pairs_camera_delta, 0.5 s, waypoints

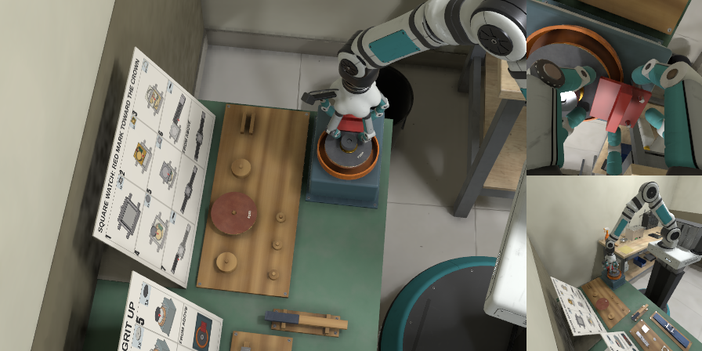R 188 -121 1877, 2 43 90, 69 -66 30, 77, tips 0 -46 146, 43 -14 146, 29 40 147, -26 36 147, -42 -14 146. Base. Camera 1778, -1 -43 -90

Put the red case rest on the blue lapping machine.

position x=+0 y=-5 z=-10 rotation rx=+0.1 ry=+0.1 rz=+0.1 grip=-2 thumb thumb_x=+0 thumb_y=-2 thumb_z=+0 index index_x=-4 index_y=+2 index_z=-1 middle middle_x=-3 middle_y=-4 middle_z=-1 ring ring_x=+1 ring_y=-3 ring_z=-1 little little_x=+1 little_y=+1 little_z=+0 | base forward=+0 left=+0 turn_left=+0.0
